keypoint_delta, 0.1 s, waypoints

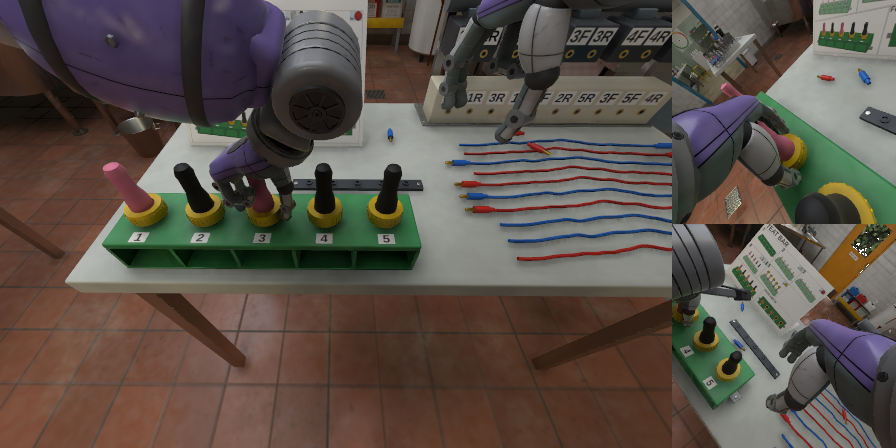R 151 135 267, 0 100 0, -37 0 93, 59, tips 15 10 124, 24 84 125, 6 84 125, -10 40 66. L -107 280 269, 0 100 0, 94 0 -34, 56, tips 15 -11 124, 24 -82 125, 6 -82 125, -10 -40 66. Base. Head 0 50. Camera 1171, 0 77 64, 100 0 0

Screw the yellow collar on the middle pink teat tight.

R501500500500499496498499505t499500500i500500501m500500500r499501500 L500500501494500500507500498t500495500i500505500m500504500r500500500 B500500500 E496501
